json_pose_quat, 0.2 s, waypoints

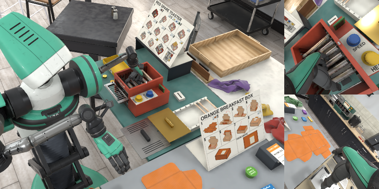R 482 86 370, 0 0 -100, 94 34 0, 96, tips 15 -12 123, 21 106 124, 4 106 125, -13 107 122, -28 104 102. L -72 545 115, -2 -47 -88, -5 -88 47, 59, tips 15 3 125, 14 -99 125, 6 -44 74, -10 -40 66, -21 -39 59. Base. Camera 1061 -251 1320, -58 45 -68, 58 81 4
{"right": {"position": [0.482, 0.086, 0.370], "rotation": [0.001, -0.576, -0.818, -0.001], "gripper": 0.096, "thumb": [0.015, -0.012, 0.123], "index": [0.021, 0.106, 0.124], "middle": [0.004, 0.106, 0.125], "ring": [-0.013, 0.107, 0.122], "little": [-0.028, 0.104, 0.102]}, "left": {"position": [-0.072, 0.545, 0.115], "rotation": [0.244, 0.969, -0.026, -0.002], "gripper": 0.059, "thumb": [0.015, 0.003, 0.125], "index": [0.014, -0.099, 0.125], "middle": [0.006, -0.044, 0.074], "ring": [-0.010, -0.040, 0.066], "little": [-0.021, -0.039, 0.059]}, "base": [0.000, 0.000, 0.000]}

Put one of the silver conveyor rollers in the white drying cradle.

{"right": {"position": [0.482, 0.087, 0.370], "rotation": [0.000, -0.578, -0.816, -0.001]}, "left": {"position": [-0.072, 0.544, 0.119], "rotation": [0.290, 0.957, -0.026, -0.003], "gripper": 0.055, "index": [0.016, -0.090, 0.126], "middle": [0.006, -0.043, 0.075], "little": [-0.021, -0.039, 0.060]}}
